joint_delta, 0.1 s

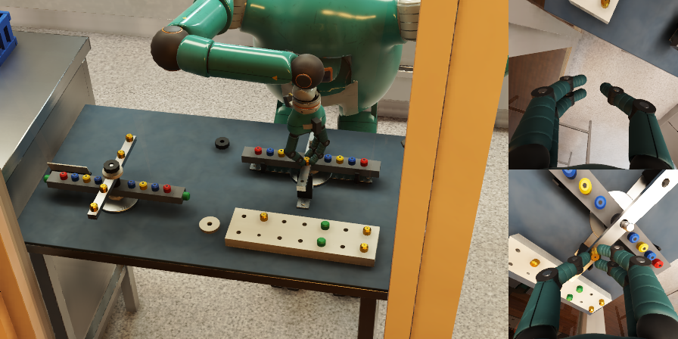R joints 128 42 -78 101 102 -89 -46, 453 15 98, 0 0 -100, -69 73 0, 6, tips 0 -12 145, 12 13 146, -12 9 145. L joints 135 81 -94 93 -72 89 -121, 555 296 151, 4 0 -100, -94 -34 -3, 19, tips 0 19 145, 12 -17 147, -12 -17 146. Torso joints 340. Base. Camera 1830 212 1303, -73 -17 -66, -19 98 -4

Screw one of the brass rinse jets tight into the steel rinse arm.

R516503477501513518760494t500512494i500489496m500493497 L498500500501500499500501t500500500i500500500m500500500 T501 B500500500
